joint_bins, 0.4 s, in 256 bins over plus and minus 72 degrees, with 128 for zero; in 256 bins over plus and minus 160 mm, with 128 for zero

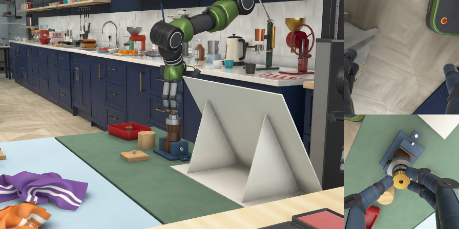R joints 7 37 40 -17 -113 -25, 590 -312 953, 1 -1 -100, 96 30 0, 17, tips 0 -20 145, 12 13 146, -12 15 146. L joints 0 19 50 0 -109 0, 476 222 849, 0 0 -100, -100 0 0, 126, tips 0 75 145, 12 -74 147, -12 -74 147. Torso joints 830. Base. Camera 1748 591 1204, -77 -61 -18, -62 79 0

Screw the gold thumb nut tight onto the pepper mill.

138 123 137 179 131 206 4 128 128 128 128 128 128 128 128 128 128 128 129 128 128 128 255 128 128 128 128 128 128 128 128 128 128 128 128 128
